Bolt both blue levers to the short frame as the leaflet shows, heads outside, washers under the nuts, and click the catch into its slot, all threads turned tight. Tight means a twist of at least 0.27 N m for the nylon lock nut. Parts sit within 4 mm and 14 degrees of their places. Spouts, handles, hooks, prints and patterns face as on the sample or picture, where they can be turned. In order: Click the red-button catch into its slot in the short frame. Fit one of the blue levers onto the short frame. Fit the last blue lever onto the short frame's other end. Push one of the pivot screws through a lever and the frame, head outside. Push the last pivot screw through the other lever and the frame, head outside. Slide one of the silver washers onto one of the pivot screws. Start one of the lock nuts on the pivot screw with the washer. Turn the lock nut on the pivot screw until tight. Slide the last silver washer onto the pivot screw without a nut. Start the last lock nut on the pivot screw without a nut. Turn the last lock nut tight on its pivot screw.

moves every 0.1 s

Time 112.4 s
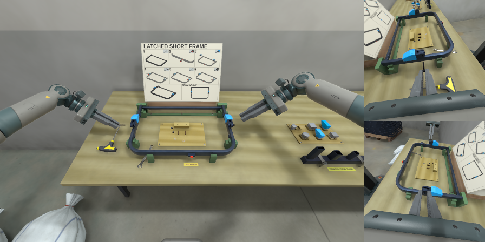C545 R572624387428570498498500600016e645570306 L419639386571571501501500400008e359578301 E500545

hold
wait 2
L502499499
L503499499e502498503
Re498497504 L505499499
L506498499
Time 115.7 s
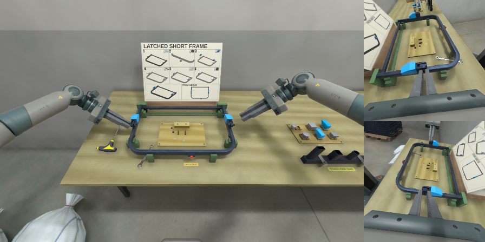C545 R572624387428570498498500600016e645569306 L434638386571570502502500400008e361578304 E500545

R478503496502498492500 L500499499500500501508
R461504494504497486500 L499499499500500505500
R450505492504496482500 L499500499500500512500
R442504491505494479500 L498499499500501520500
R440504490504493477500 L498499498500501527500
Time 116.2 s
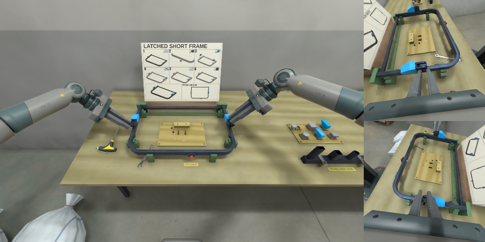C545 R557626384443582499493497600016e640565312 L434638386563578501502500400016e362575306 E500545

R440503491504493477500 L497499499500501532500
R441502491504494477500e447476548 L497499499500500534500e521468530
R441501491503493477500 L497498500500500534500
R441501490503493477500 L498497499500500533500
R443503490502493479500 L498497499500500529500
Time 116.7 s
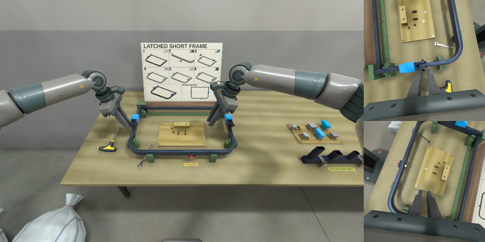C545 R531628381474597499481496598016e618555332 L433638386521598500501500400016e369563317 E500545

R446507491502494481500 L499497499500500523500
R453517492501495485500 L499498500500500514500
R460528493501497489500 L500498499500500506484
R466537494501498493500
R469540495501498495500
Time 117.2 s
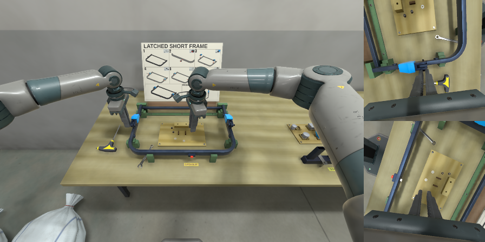C545 R512637377496600500474499597016e592555343 L432638386500600500502500400008e376559323 E500545

R473535495501498496500 L502499498
R479528495500499497500 L503499498
R488516497 L503499498
R495508498 L504499498
hold
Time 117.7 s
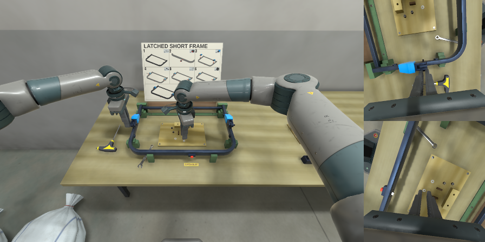C545 R503648376500600500473500596016e581561345 L433638386501600500502500400007e376559323 E500545

hold
hold
hold
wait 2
R503499499
hold
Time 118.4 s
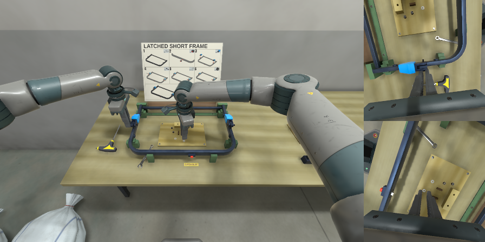C545 R503648376500600500473500596016e581561345 L433638386501600500502500400007e376559323 E500545

R503499499
hold
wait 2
R501502499
R501506499
R501513498
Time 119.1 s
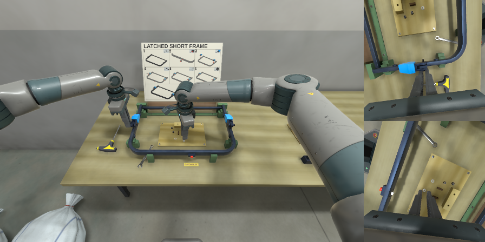C545 R504649376500600500473500596016e581561345 L433638386501600500502500400007e376559323 E500545

R500518498
R500519498
R500516498
R500510499
R500506499
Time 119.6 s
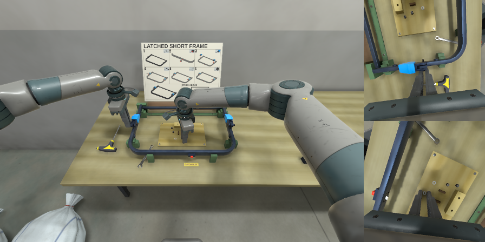C545 R504656376500600500473500596016e580566345 L433638386501600500502500400007e376559323 E500545

hold
hold
hold
R501499499500500500493
hold
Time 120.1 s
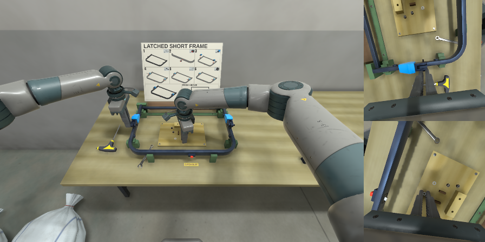C545 R503657376500600500473500596011e580566345 L433638386501600500502500400007e376559323 E500545

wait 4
R501495498
R501489499
R498481499501501503500e506489500
R495476501503502507500
R488476502505505513500
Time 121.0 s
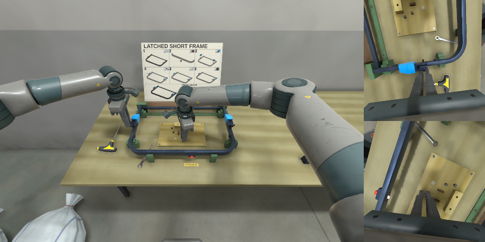C545 R503653376499600501474499596011e582563345 L433638386501600500502500400007e376559323 E500545

R483479504507507519500
R479484505508509523500
R477485506509510526500
R477485507510510527500
R476484507510510527500
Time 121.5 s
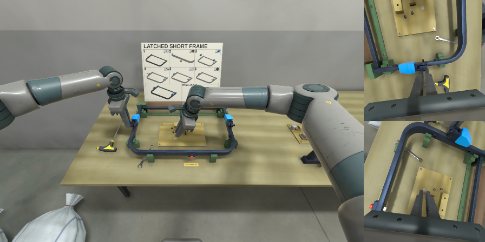C545 R494645379467593515490481598011e596567341 L433638386501600500502500400007e376559323 E500545

R476484507510510527500
R476484506510510527500
R477483506510510528500
R478482506510510528500
R479482506510510528500
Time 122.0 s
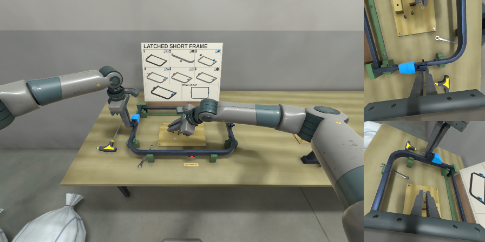C545 R483638382438571534515468594011e606583332 L433638386501600500502500400007e376559323 E500545

R479482506510510527500
R479482506510509527500
R479483506508508527500
R477488505505503525500
R476493503501497523500
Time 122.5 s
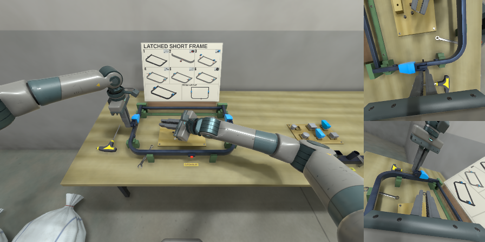C545 R475632385422541548537468587011e606608320 L433638386500600500502500400007e376559323 E500545

R475498502497490519500
R476502500495486516500
R478503502493485514500
R480504502493485514500e473430548
R481503503493484513500e462436544
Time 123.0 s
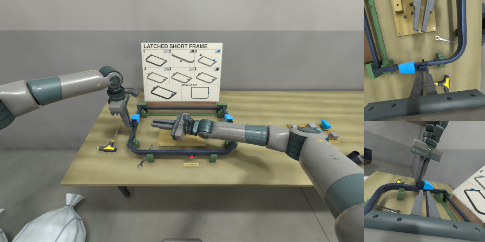C545 R464632385408521532529482594011e600595330 L433638386500600500502500400007e376559323 E500545

R480503501492482513500e448453537
R477503499492480514500
R475505498492481513500
R475506497494485510500
R478506497496490506500
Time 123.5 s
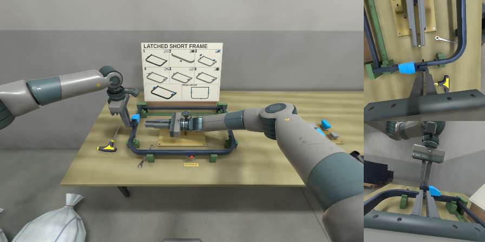C545 R454635386400503504504498600010e577584341 L433638386501600500502500400007e376559323 E500545

R483505497498495503500
R490502498
hold
hold
hold
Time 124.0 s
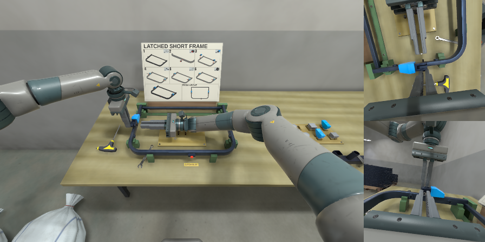C545 R449636386400500499499500600010e570587341 L433638386501600500502500400007e376559323 E500545

hold
R499499498
R497499498
R495499498
R495498498
R495498498
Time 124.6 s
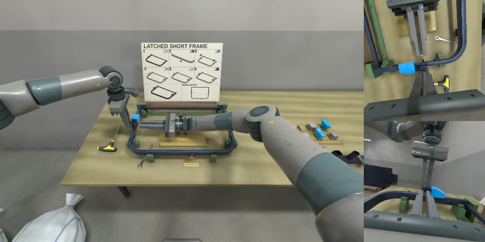C545 R447637386400500499499500600010e569587341 L433638386501600500502500400007e376559323 E500545

R495498497500500501500
R494498498
R494498498
R494498499
R495499499
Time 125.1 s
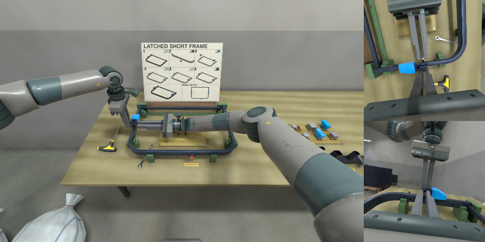C545 R445636385400500499499500600010e566587341 L433638386501600500502500400007e376559323 E500545

R495499499
R496499498
hold
hold
hold
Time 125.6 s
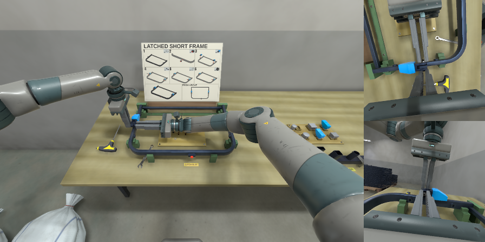C545 R443636385400500499499500600010e565588341 L433638386501600500502500400007e376559323 E500545

R501498499500500500506 L501499499500501501510
L501499499500501501507
hold
L501498499500500500500
hold
R503499499
